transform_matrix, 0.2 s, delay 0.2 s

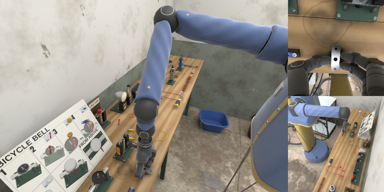R 551 168 9, 0 -2 -100, 7 -100 2, 24, tips 0 -24 158, 15 23 159, -15 22 159. Base. Camera 333 610 736, 39 -75 -54, -88 -47 2
matrix: 0.998 0.068 0.000 0.551 0.068 -0.998 -0.015 0.168 -0.001 0.015 -1.000 0.009; gripper: 0.024; thumb: 0.000 -0.024 0.158; index: 0.015 0.023 0.159; middle: -0.015 0.022 0.159
base: 0.000 0.000 0.000

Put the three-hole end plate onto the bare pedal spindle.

matrix: 0.998 0.068 -0.001 0.552 0.068 -0.998 -0.014 0.168 -0.002 0.014 -1.000 0.010; gripper: 0.022; thumb: 0.000 -0.022 0.158; index: 0.015 0.021 0.160; middle: -0.015 0.020 0.160
